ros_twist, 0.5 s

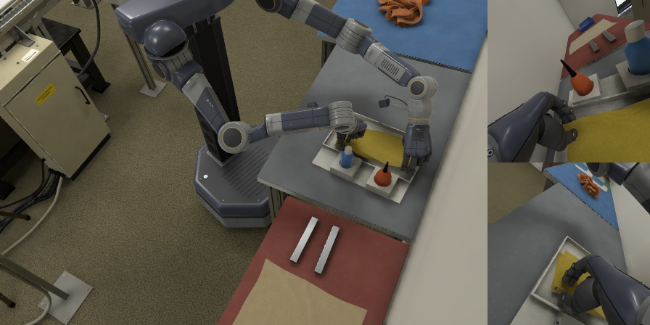R 518 82 30, 3 -15 -99, -21 97 -15, 15, tips 15 33 124, 24 63 126, 6 62 125, -10 41 63, -21 39 58. L 713 141 29, 9 -10 -99, -61 78 -14, 13, tips 15 -32 124, 24 -60 125, 6 -61 125, -10 -41 64, -21 -39 57. Base. Camera 991 -594 1135, -48 29 -82, 66 74 -13

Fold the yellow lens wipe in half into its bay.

right_twist: {linear: {x: -0.001, y: 0.007, z: 0.029}, angular: {x: 0.00, y: 0.00, z: 0.00}}
right_gripper: {position: 0.021}
right_thumb: {thumb_x: 0.000, thumb_y: -0.005, thumb_z: -0.001}
right_index: {index_x: 0.000, index_y: 0.003, index_z: -0.002}
right_middle: {middle_x: -0.001, middle_y: 0.005, middle_z: 0.000}
right_ring: {ring_x: 0.000, ring_y: 0.000, ring_z: 0.005}
right_little: {little_x: 0.000, little_y: 0.000, little_z: 0.000}
left_twist: {linear: {x: -0.001, y: 0.005, z: 0.028}, angular: {x: 0.00, y: 0.00, z: 0.00}}
left_gripper: {position: 0.022}
left_thumb: {thumb_x: 0.000, thumb_y: 0.008, thumb_z: 0.000}
left_index: {index_x: 0.000, index_y: -0.006, index_z: 0.000}
left_middle: {middle_x: 0.001, middle_y: -0.002, middle_z: 0.000}
left_ring: {ring_x: 0.000, ring_y: 0.002, ring_z: 0.000}
left_little: {little_x: 0.000, little_y: 0.000, little_z: 0.000}
cmd_vel: {linear: {x: 0.000, y: 0.000}, angular: {z: 0.000}}
